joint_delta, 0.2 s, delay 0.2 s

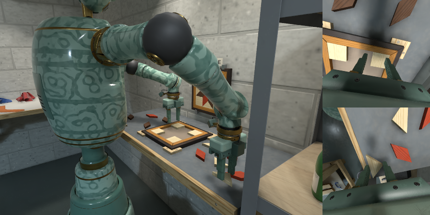R joints 73 101 -106 110 -117 63 -94, 244 -537 915, 0 0 -100, 100 -3 0, 37. L joints 76 3 -98 75 101 -92 13, 440 -38 914, 1 0 -100, 100 -1 1, 50. Torso joints 413. Base. Camera -226 -869 1275, 55 79 -26, 81 -58 -2

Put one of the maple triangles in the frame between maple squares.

R477408556603393580438497 L513641466742480496607500 B500500500
